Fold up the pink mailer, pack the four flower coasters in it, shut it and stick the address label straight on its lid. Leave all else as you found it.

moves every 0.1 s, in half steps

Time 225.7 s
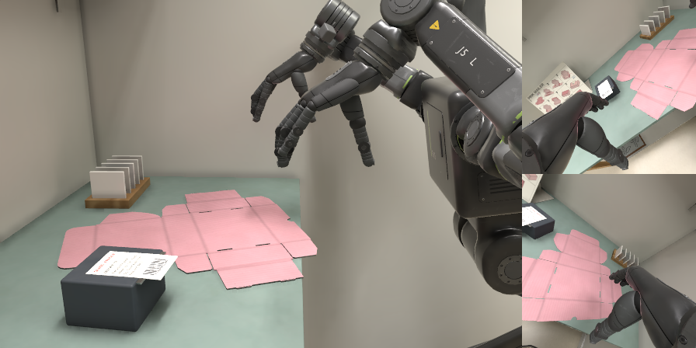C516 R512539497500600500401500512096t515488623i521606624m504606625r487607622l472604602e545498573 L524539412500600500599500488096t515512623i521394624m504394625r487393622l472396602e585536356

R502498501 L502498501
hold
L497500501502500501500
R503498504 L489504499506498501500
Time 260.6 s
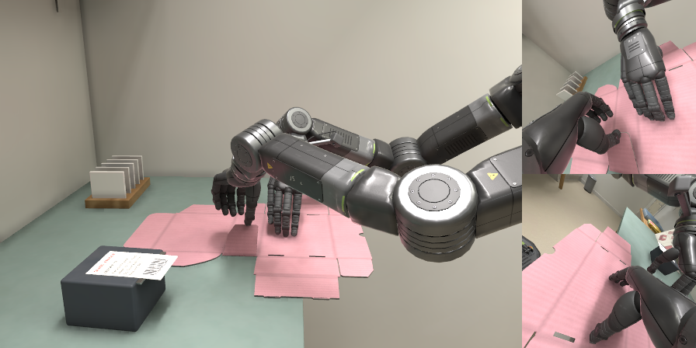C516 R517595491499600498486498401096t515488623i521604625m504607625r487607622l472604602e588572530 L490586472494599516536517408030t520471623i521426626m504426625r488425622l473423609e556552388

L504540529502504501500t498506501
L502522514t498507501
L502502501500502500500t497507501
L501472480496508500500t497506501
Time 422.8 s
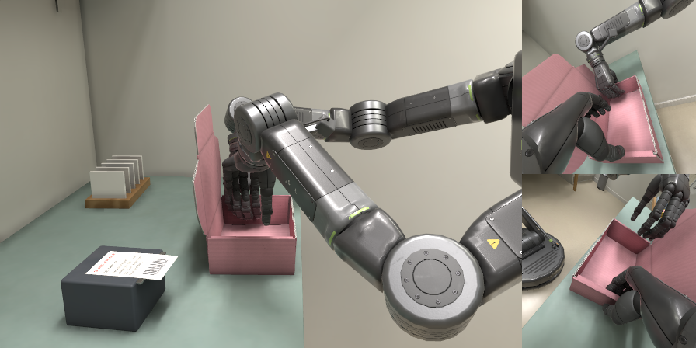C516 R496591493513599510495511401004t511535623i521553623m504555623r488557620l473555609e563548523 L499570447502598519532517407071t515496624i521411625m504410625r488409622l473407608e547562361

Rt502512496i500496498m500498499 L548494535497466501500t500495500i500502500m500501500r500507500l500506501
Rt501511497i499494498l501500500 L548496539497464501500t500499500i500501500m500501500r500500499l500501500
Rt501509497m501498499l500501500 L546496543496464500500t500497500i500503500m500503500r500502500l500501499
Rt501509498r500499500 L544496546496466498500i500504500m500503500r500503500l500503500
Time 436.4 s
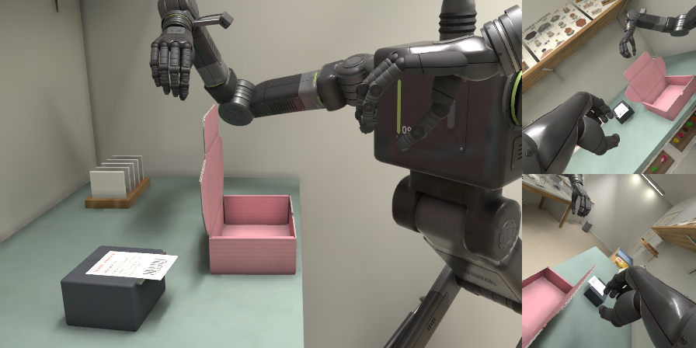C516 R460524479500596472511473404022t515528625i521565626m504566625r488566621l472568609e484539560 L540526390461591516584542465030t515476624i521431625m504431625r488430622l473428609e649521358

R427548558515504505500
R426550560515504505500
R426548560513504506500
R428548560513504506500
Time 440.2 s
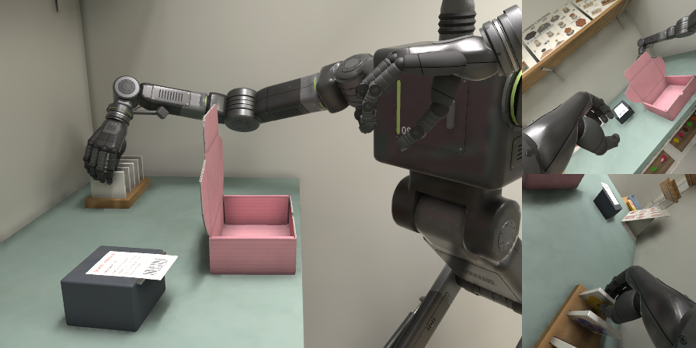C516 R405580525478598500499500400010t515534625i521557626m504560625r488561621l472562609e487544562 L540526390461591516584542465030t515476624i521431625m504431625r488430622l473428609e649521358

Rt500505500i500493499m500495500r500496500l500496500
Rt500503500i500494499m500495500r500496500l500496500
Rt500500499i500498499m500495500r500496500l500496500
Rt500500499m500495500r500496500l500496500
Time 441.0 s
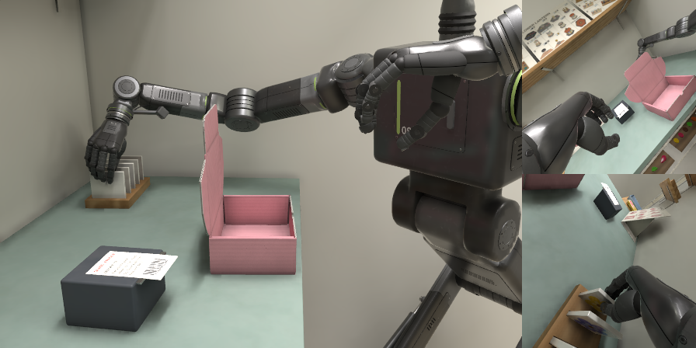C516 R405580525478598500499500400003t515535625i521553626m504554625r487553623l472550609e487544562 L540526390461591516584542465030t515476624i521431625m504431625r488430622l473428609e649521358

Rr501495497
hold
Rr501496498
R503492499m501497499r501496498
R503472499
R503446499
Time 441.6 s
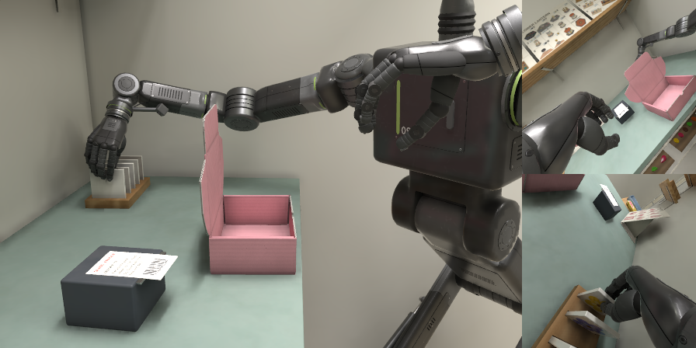C516 R405577525478598500500500400003t515536625i520553626m504554625r488553622l472550609e486544562 L540526390461591516584542465030t515476624i521431625m504431625r488430622l473428609e649521358

R506418492497500501500
R516402481
R532402462493500501500
R545414449489500499500
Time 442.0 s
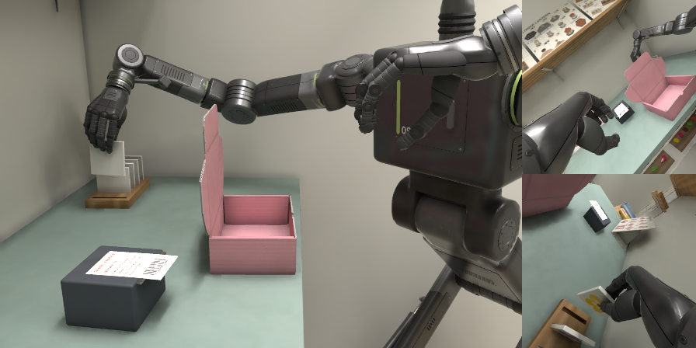C516 R410557518478597496500496400003t516536625i520555626m505554625r488552622l472550609e485539562 L540526390461591516584542465030t515476624i521431625m504431625r488430622l473428609e649521358

R553420441487498498500
R555422442489496499500t500519493i500487495
R557422443490494497500
R560422445491494496500e495486496
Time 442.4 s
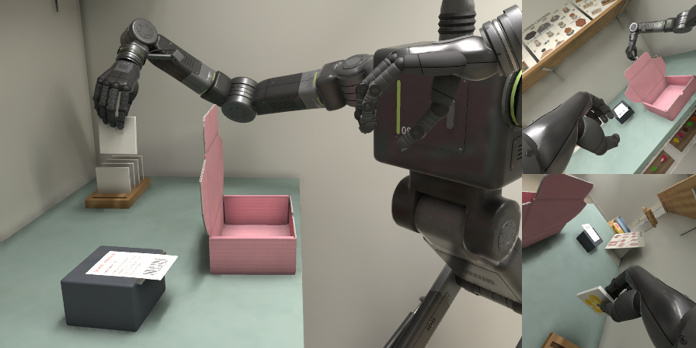C516 R422541506479597488503488401003t516536625i522554626m505554625r488552622l472550609e486538563 L540526390461591516584542465030t515476624i521431625m504431625r488430622l473428609e649521358

R565424445493494496500e494482495
R566424448495492497500e491486487
R569428449495492496500
R570428452495492496500
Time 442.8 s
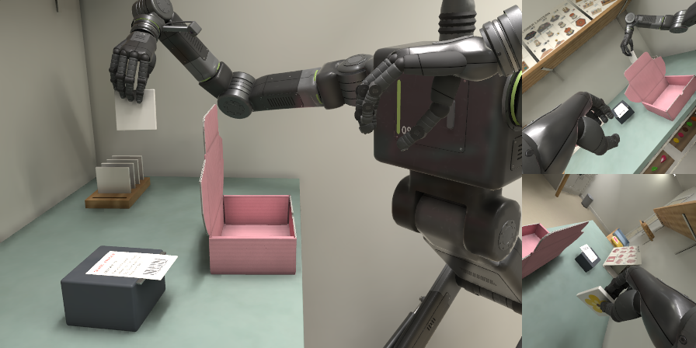C516 R434527496482597484507485401003t516536625i522554626m505554625r488552622l472550609e484534561 L540526390461591516584542465030t515476624i521431625m504431625r488430622l473428609e649521358

R573430456497490496500
R578432458499490497500
R585434459499490497500
R585438464499492497500e489468481
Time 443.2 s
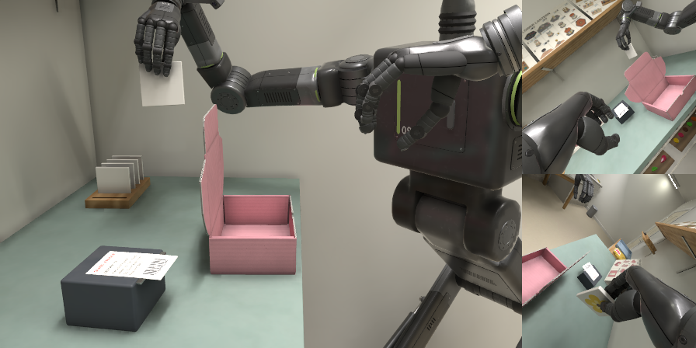C516 R453511485486597482514484402003t516536625i522554626m505554625r488552622l472550609e480530554 L540526390461591516584542465030t515476624i521431625m504431625r488430622l473428609e649521358

R590442466502492496500e493460488
R595446469504492497500e493460483
R599456471505492498500e495462488
R602468474505492498500e495466487
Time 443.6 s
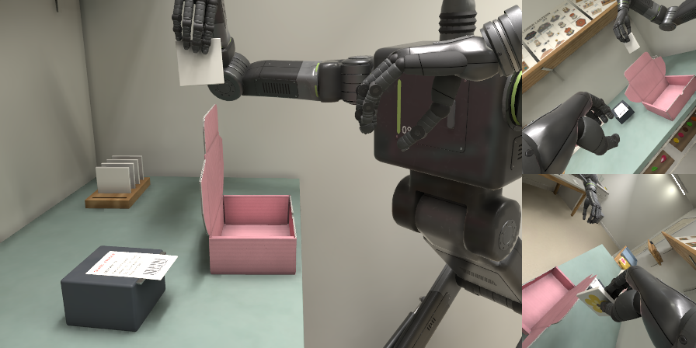C516 R474502479488598485519487403003t516536625i522554626m505554625r488552622l472550609e479521551 L540526390461591516584542465030t515476624i521431625m504431625r488430622l473428609e649521358

R604488478505494498500e496476485
R603510481507496499500
R589544486509496500500
R572568489510498503500
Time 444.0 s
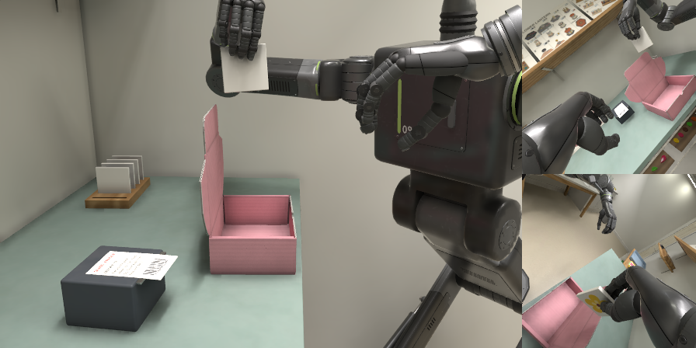C516 R495507475487599490523493403003t516536625i522554626m505554625r488552622l472550609e478519549 L540526390461591516584542465030t515476624i521431625m504431625r488430622l473428609e649521358

R553590492513500502500t499518493i498488495
R534600494513502502500
R521606494513504504500
R513606495513506506500
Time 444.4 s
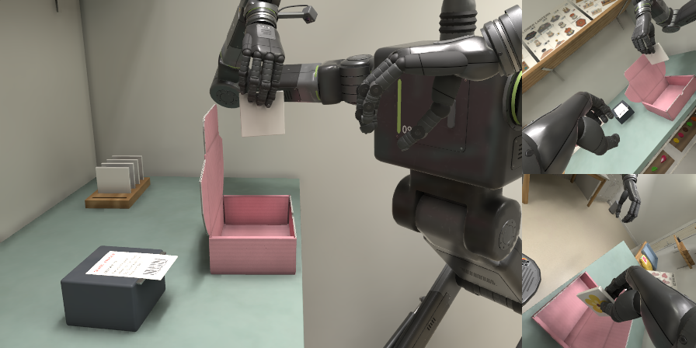C516 R502529474484599501520504402003t516536625i522554626m505554625r488552622l472550609e480526553 L540526390461591516584542465030t515476624i521431625m504431625r488430622l473428609e649521358

R506608496514508507500
R500608496516510508500
R497608496518512509500
R495600496516514508500
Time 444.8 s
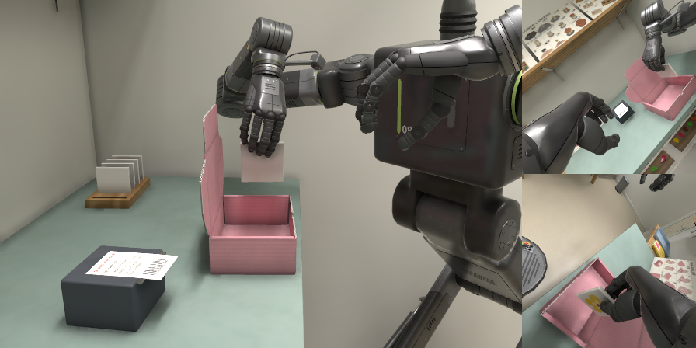C516 R502553474479597515512518402003t516536625i522554626m505554625r488552622l472550609e481534555 L540526390461591516584542465030t515476624i521431625m504431625r488430622l473428609e649521358

R496560498511508505500
R500518500
R502498501499500502500
hold
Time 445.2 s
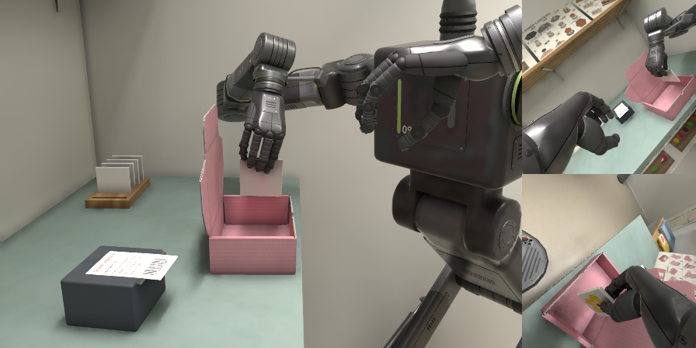C516 R501559473478596518509520403003t516536625i522554626m505554625r488552622l472550609e482537554 L540526390461591516584542465030t515476624i521431625m504431625r488430622l473428609e649521358

hold
Rt499518494m500498499r501496498
hold
R499498502
